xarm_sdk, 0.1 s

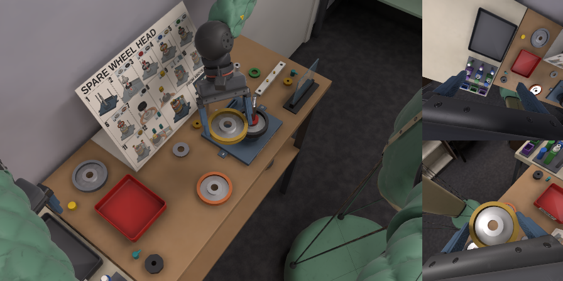R 537 144 1081, -39 40 -83, 71 71 0, 98. L 708 594 1186, 0 0 -100, 0 -100 0, 110. Camera 298 659 1903, 26 -47 -84, -88 -47 -1
right.set_servo_cartesian([536.6, 143.8, 1080.9, 179.8, -34.0, 135.1])
right.set_gripper_position(758)
left.set_servo_cartesian([708.2, 593.6, 1185.9, 179.9, 0.1, 0.0])
left.set_gripper_position(850)

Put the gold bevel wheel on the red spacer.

right.set_servo_cartesian([530.9, 79.1, 1090.4, 180.2, -34.1, 135.0])
right.set_gripper_position(680)
left.set_servo_cartesian([708.3, 593.6, 1185.9, 179.9, 0.1, 0.0])
